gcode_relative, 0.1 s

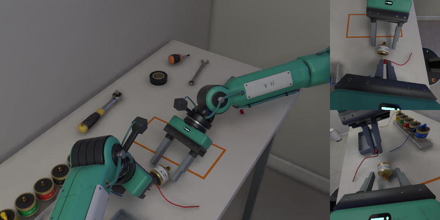R 604 -83 32, 15 80 -58, 98 -18 0, 62. L 604 -10 62, -6 -55 -83, -98 19 -6, 9. Camera 298 357 674, 44 -62 -65, -82 -57 0

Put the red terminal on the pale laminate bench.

T1 G91 G1 X-2.1 Y-15.4 Z8.3
T2 G91 G1 X-6.7 Y-11.9 Z8.6 A1.3 B0.5 C0.3 S0.0
